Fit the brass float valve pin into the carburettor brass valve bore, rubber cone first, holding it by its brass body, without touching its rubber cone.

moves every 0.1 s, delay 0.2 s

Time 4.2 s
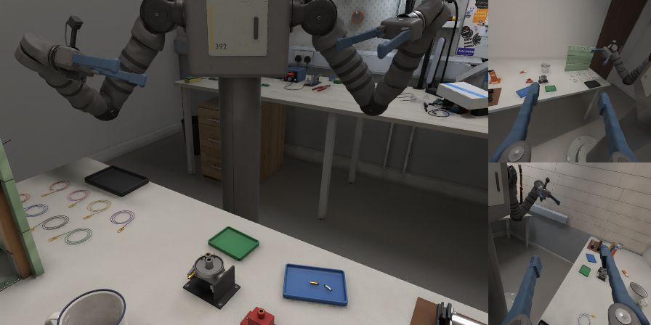C525 R434539459596517478486458410124e380581537 L570527471415527455453499588124e614580544

hold
Re493495505
Re482486513
Re473477519
Re469472521
Re469469521
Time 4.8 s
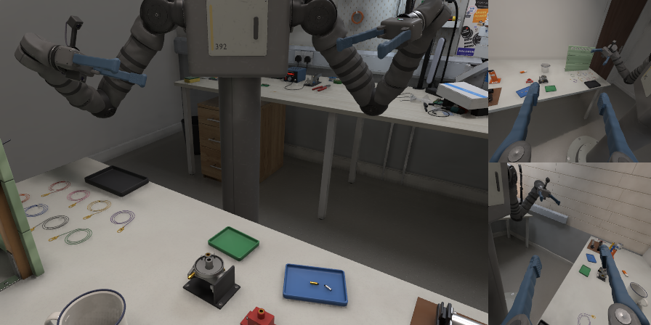C525 R434539459596517478486458410124e375577541 L570527471415527455453499588124e614580544

Re470466519
Re471464518
Re473463516
Re475461514
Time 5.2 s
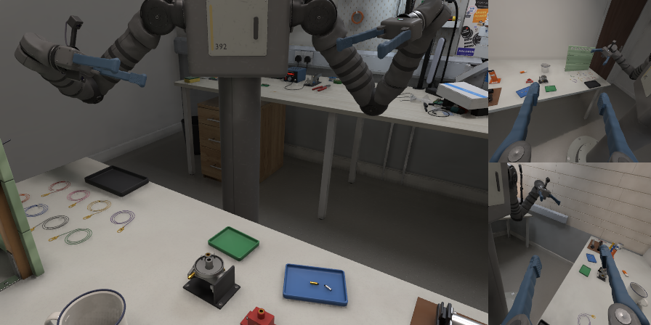C525 R434539459596517478487458410124e364565548 L570527471415527455453499588124e614580544

Re476460512
Re478459509
Re480459507
R499500500e482459505
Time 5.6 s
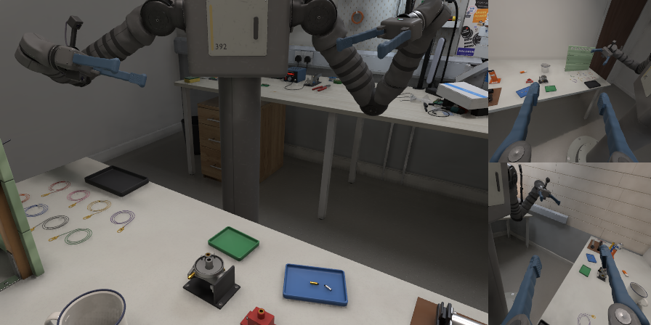C525 R434539459596517478487458410124e355551552 L570527471415527455453499588124e614580544

Re485460504
Re487462502
Re489464500
R500501498500501500460e492472500 L500500499500500500460
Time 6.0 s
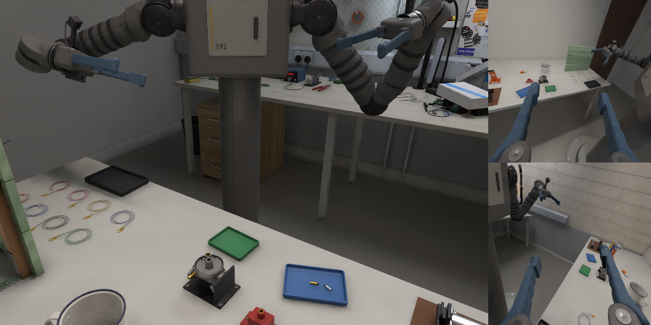C525 R434539459596516478486458410124e349536553 L570527471415527455453499588124e614580544

R501503496500503500460e496485501 L500501496500500499460
R502508492501506501460 L499503491499501498460
R503514486502510501461 L497505485499501495500
R505520480504513501500 L495508478498501493500
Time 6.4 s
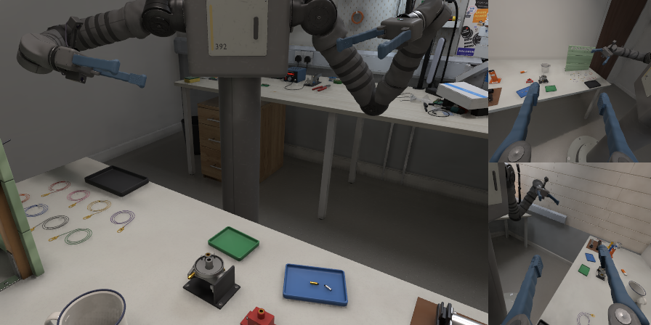C525 R434541457595517475484459410095e347529554 L570527470415528456454500589124e615579543

R509525473506516500500 L492511471498501490460
R512526471507517500500 L491512469498502490460
R513524473507515499500 L491512472499502490460
R513520477506512499500 L493510476499501492460
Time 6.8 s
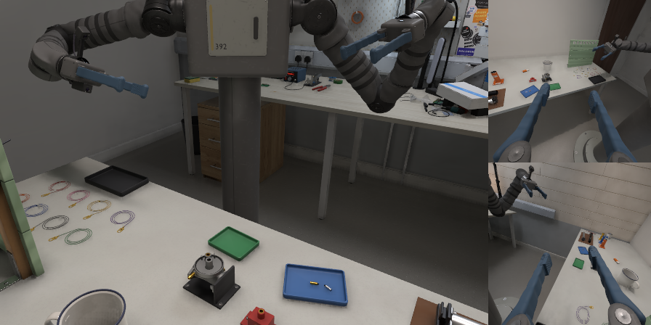C525 R437549449590519460468464412080e347528552 L567531461417536457456506590075e620575538

R512519479505510499500 L493509477499501493472
R512518479505510500500 L494509477499501493500e509489484
R513517480505510499500 L493510478500501493500
R515516481505510499500 L493510479500501493500
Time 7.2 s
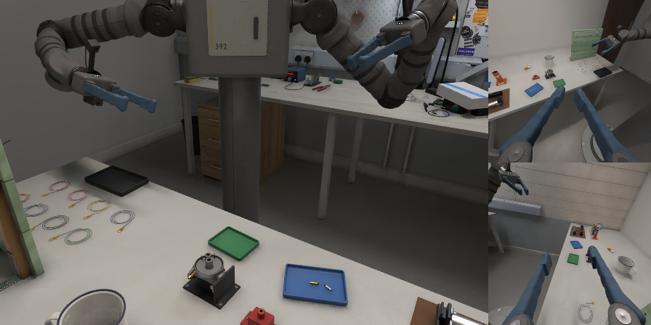C525 R442556441584521450456471415080e345525544 L564534452420543459459511591021e625569533

R517516481506509498500e504515479 L493509479499501493500
R517515481506509498500e504511476 L493509479499501493500
R515512484505507498500 L494508482499501494500
R511508489503505499500 L496506487500501496500
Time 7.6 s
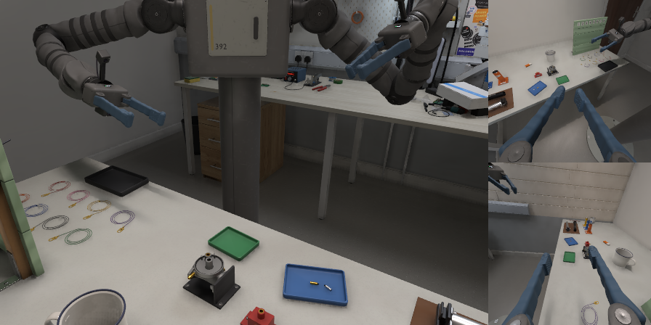C525 R448562434578523442446478419080e347530536 L562538444423550460462515591021e628564527

R507505493502504500500 L497504492500500497500
R506504494501503499500 L498503493500500498500
R508502495501502499500e500488483 L498503493500500498500
R508504495502502499500e501485480 L498504493500500498500
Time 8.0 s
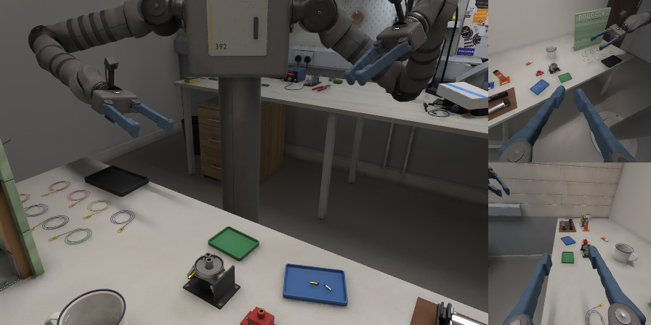C525 R451564430575524438441481422080e347528530 L560540440425554461464516592021e630561523

R505504494502503500500e500479479 L498504493500500498500
R503506494502503500500e501483482 L497504494500501498500
R503505495502503500500 L497503494500501498500
R504506495502503500500 L497503493500501497500
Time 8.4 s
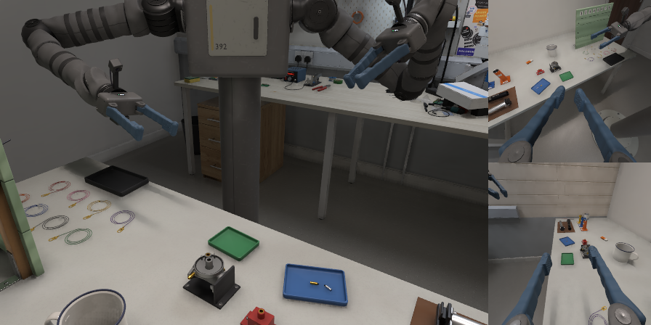C525 R454565428573524436438483423080e347522523 L560541438426556462465517592021e631560521

R505505495502503500500 L498503493
R505505494502503499500 L498503493500500498500
R506505494502503499500 L498503493500500498500
R507506493502503499500 L497504492500501497500
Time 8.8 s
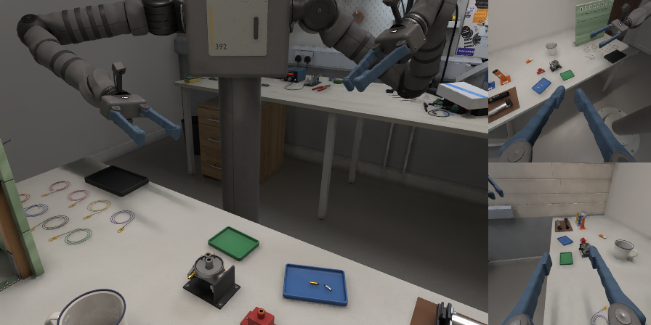C525 R455567426571525434436485425080e348520518 L559542435428558462466518592021e632558519

R518512484503507498500 L492510481500502493500
R531519473506512497500 L487517468500504489500e499482463
R541526465507516497500 L484522458501505485500e493480451
R544528464507517499500 L483525455501506484500
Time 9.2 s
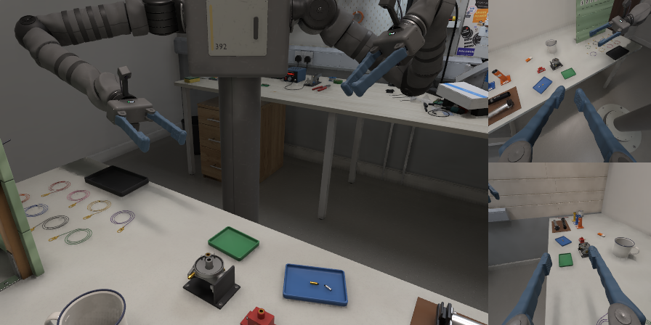C525 R461571421566526430429490430080e352522507 L556546429432564465470520593021e632553512

R545527465505517500500 L482525456501506483500
R547525465504516501500 L482527456502506483500
R548524466503516502500 L482527456502506483500
R548523466503515503500 L481528457502506483500
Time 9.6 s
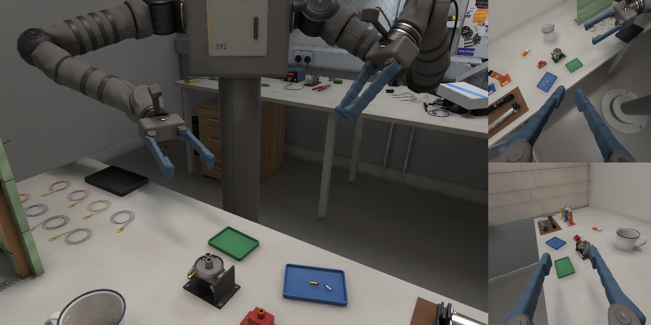C525 R477580408552530420417496445080e369530483 L550555413443577472482522596021e626546492

R549523466502514504500 L481529457503507483500
R548522466501513505500 L482530458503507483500e460485453
R548522466501513506500 L483531459503507483500e457485456
R548522466501513506500 L483532460504507483500e454484458
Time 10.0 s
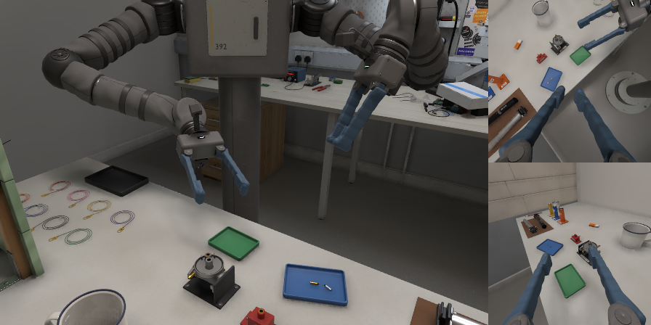C525 R495589395536534413409493459080e393541468 L543565398459589480496520598021e614540474

R546522467502512506500 L484533463504508483500e452482461
R543522469502512506500 L485533466505508483500e451479464
R538520471502512505500 L488532471505508484500e453477469
R534519474502511503500 L492531475505507485500
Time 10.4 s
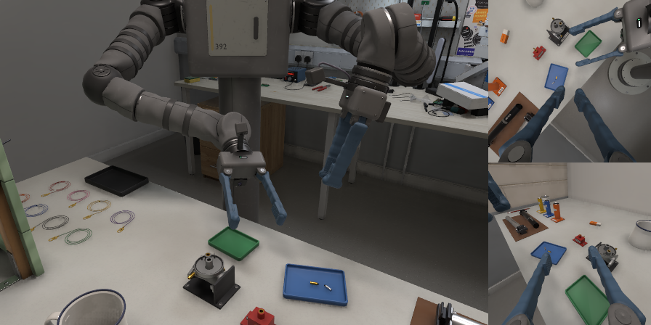C525 R511597383520538410405486473080e421548461 L538577384476596489509513599021e597534460

R528518477503510502500 L495528480504506487500
R523516480502509501500 L497526486504505488500
R518514483502507500500 L498522490503505491500e469492489
R513511487502506499500 L500518494502504493500e476493493
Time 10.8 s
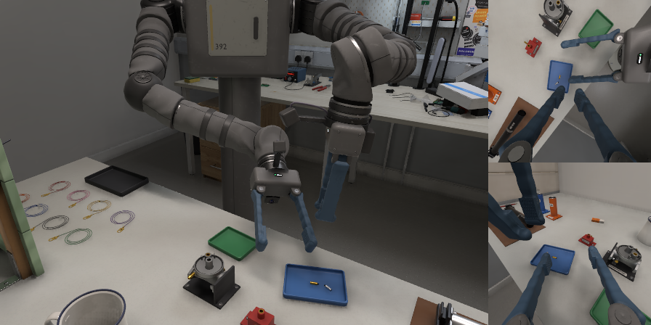C525 R522603374507541409403483485080e444551462 L536588377492600497518504598021e581528452

R509508490 L502513496501503495500
R506505494501503499500 L501508498501501496500
R503503496 L501504499
L500502500500500499500
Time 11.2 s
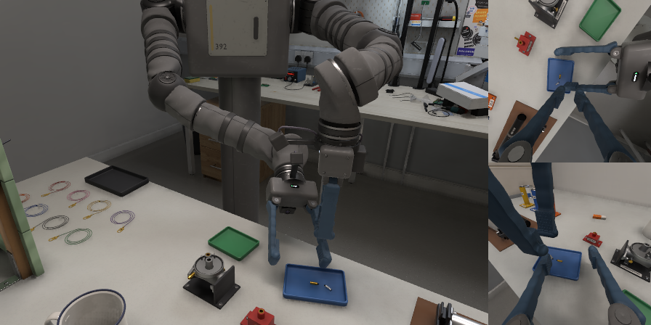C525 R526607370502542409402484491080e454551464 L536593375499600500522500597021e574526449

hold
hold
hold
R493503500
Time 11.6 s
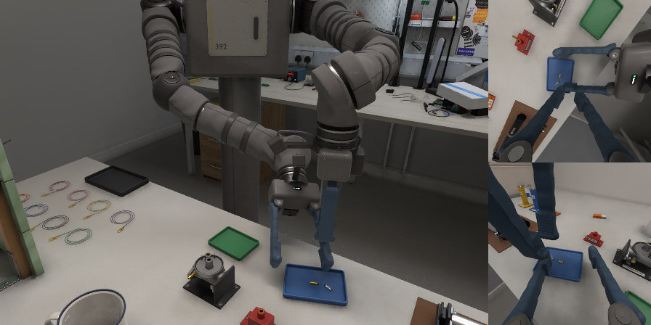C525 R526607370501542409402484491080e455551464 L536593375500600500522500597021e574526449

R487506499
R487508499
R491508499
R497509500
R498508500
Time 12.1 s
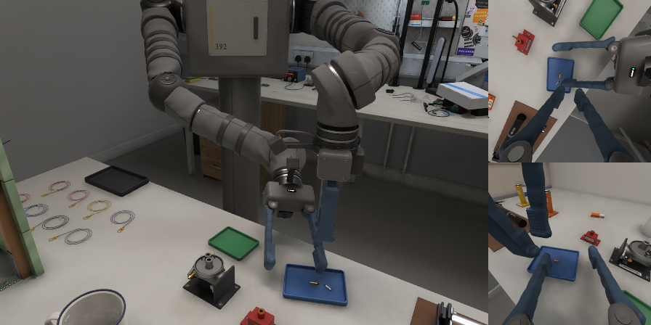C525 R523609369501542409402484491080e452553464 L536593375500600500522500597021e574526449

R499506501
R498503502
R497503504
R495502506
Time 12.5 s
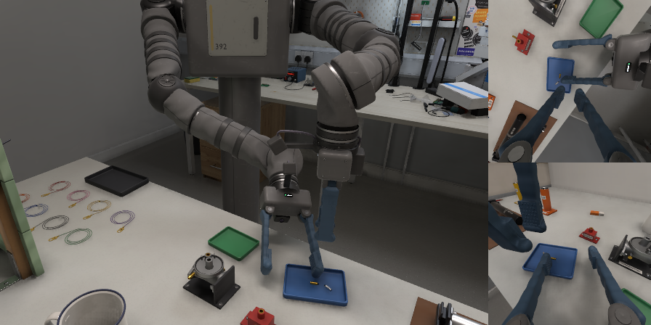C525 R522611369501542409402485491080e452553464 L536593375500600500522500597021e574526449

R494502508
R493502510 L499500500
R492502511 L497500500
R493502511 L494501501
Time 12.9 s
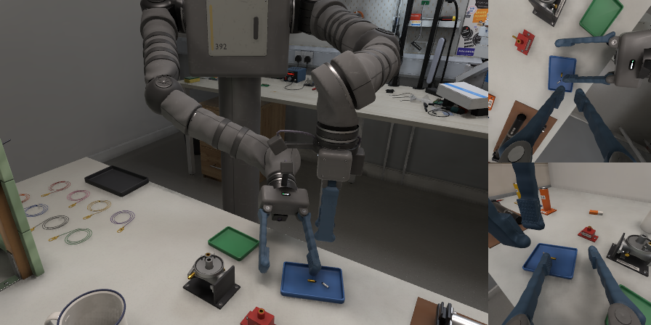C525 R521611372501542409402485491080e449554464 L536593375500600500522500597021e574526449

R493502509 L489502501
R494502508 L484504502
R495502506 L481506502
R496502504 L480508502
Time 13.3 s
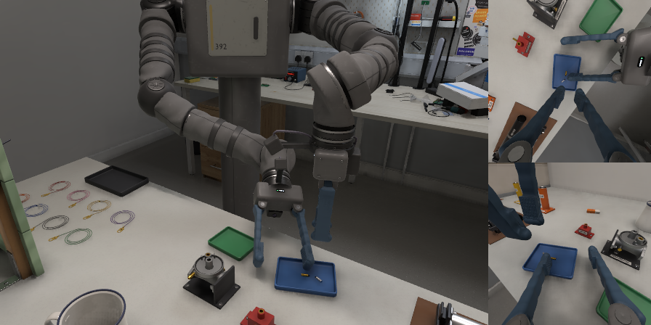C525 R519611375501542409402485491080e444556464 L533594375500600500522500597021e572526449

R498498503 L481510502
R499494501 L482512501
R502491499500505501500 L483514501
R505489496500509500500 L485515501
